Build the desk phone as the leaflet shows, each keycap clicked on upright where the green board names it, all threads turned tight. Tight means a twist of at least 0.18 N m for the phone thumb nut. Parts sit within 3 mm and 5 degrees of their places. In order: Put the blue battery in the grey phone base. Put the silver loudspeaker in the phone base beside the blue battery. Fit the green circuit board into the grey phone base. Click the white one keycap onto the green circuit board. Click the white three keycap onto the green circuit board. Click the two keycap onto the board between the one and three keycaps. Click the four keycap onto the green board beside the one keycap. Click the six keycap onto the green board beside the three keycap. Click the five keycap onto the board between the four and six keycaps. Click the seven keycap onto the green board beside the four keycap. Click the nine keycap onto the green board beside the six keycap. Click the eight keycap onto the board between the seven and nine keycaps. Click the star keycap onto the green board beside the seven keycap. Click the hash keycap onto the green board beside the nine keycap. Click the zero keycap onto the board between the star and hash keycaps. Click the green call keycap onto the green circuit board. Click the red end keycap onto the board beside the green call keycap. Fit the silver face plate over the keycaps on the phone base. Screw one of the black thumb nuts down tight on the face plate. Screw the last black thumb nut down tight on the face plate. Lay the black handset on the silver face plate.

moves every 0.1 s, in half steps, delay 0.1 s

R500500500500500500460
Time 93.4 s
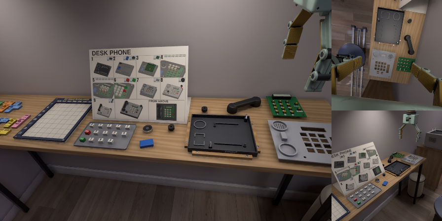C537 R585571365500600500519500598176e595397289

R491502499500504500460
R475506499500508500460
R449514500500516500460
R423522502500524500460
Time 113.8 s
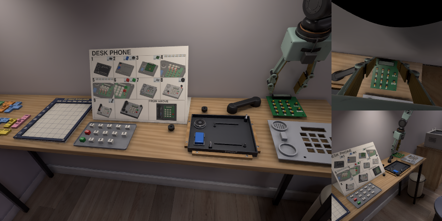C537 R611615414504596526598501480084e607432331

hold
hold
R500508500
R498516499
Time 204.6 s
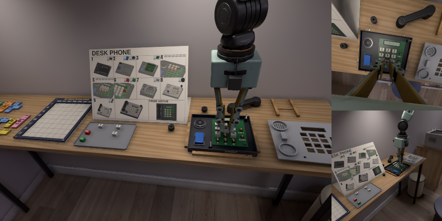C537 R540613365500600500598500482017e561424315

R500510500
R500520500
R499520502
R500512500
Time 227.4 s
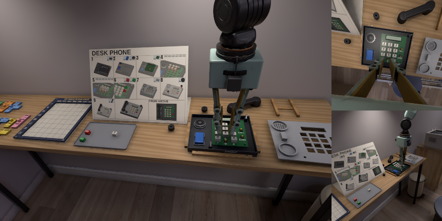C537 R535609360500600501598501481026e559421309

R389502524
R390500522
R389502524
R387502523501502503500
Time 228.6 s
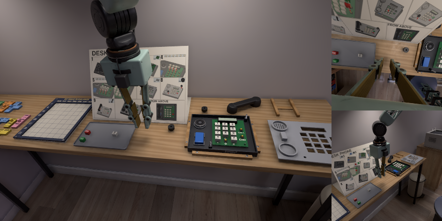C537 R466610375502600499597498478026e520445309

R392506523
R402522522
R420536518
R452540511
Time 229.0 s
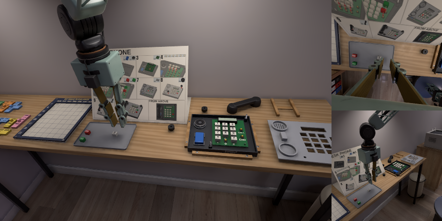C537 R444611379502600499597498477026e509459309

R483532506
R499518502
R502508501
hold
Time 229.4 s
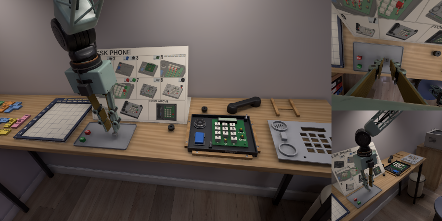C537 R437617381501600500597498477026e505467311

hold
R500502500
hold
R500502500500502500500
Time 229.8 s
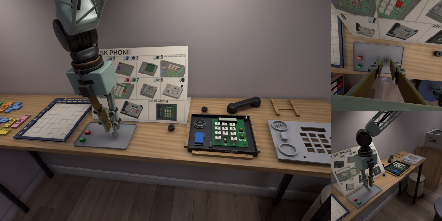C537 R437618381500600500597500477026e505466311

R500508500
R499516502500502500500
R499522502500502500500
R500522500500502500500
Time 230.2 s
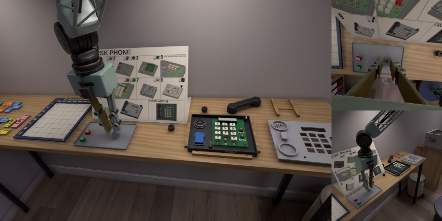C537 R437620381500600500597500476026e505467311

R500516500
R500512500
hold
hold
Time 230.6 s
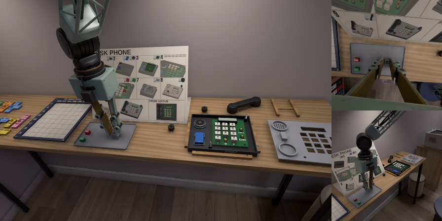C537 R437623381501600500597499475026e504470312

hold
R500500500500500500487
hold
hold
hold
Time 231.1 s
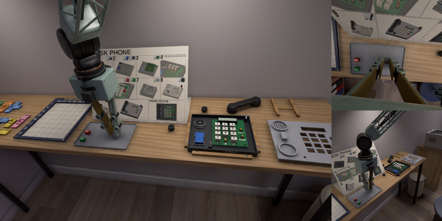C537 R437623381500600500597500475018e504470312

hold
R500500500500500500495
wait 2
R500484500
R503464499
R521438496
R543430493
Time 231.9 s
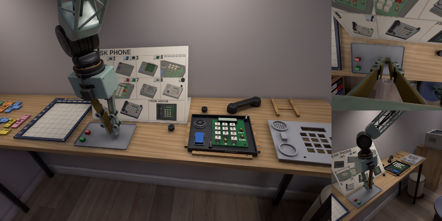C537 R438620381500600500597500475017e505467311

R576448484
R600478479498498499500
R611500476
R614500476497498498500
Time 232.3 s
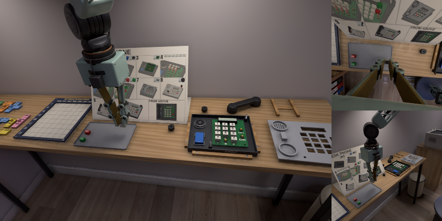C537 R452610378499600502597501476017e514451308

R612498475
R614500476496498495500
R613500477
R613500477496498495500
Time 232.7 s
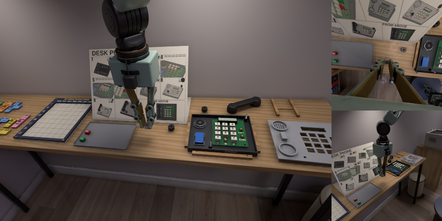C537 R475610373498600501597502477017e527439308

R613500477498498496500
R612500475498496496500
R614500476
R614500476499498495500
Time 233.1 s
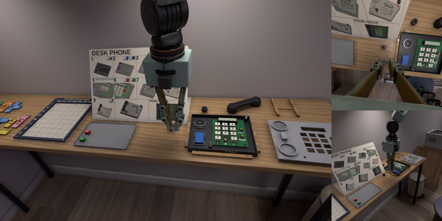C537 R499610368498600501598502479017e539430309

R611500476
R611502476498498496500
R610502478498498496500
R603508478498498496500
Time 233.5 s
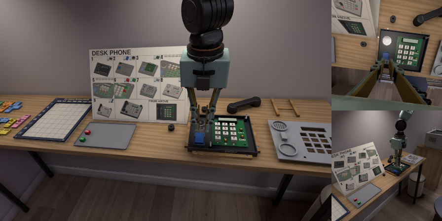C537 R523610363498600501598502480017e552423309

R574518485
R539524493
R513518498
hold
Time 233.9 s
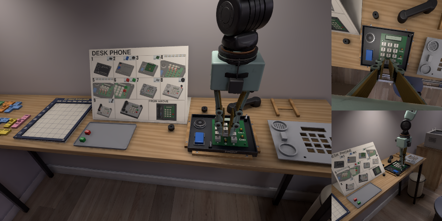C537 R539613359498600500598502481017e561422312

R500500500
hold
hold
hold
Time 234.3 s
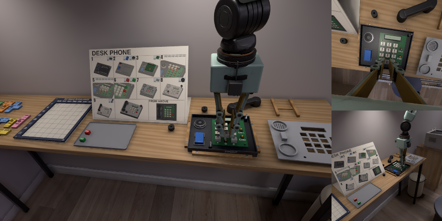C537 R539614359500600500598500481017e560423312

R500510500
R500520500
R499520502
R500512500
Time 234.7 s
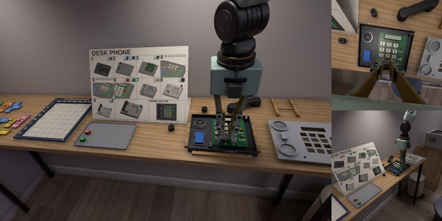C537 R539616359500600500598500481017e559424313

R500508500
R500508500
hold
hold
